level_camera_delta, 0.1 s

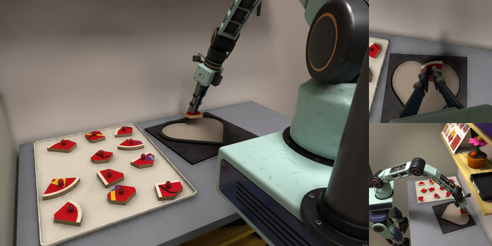R 44 370 986, -30 93 20, 58 1 81, 12. Base. Camera 1227, 1 41 91, 100 -2 0

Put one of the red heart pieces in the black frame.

R502503499500500499495
